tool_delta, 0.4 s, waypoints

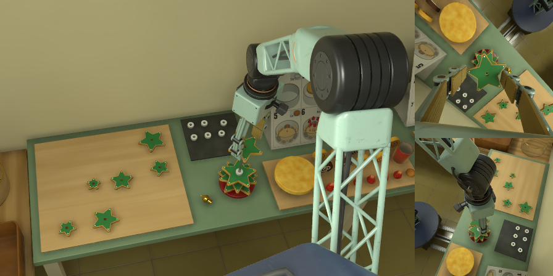R 212 1199 892, 0 100 0, -63 0 -78, 90. Base. Camera 1424, 6 80 60, 100 -8 0

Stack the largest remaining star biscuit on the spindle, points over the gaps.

R499500562500499499497 B500500500
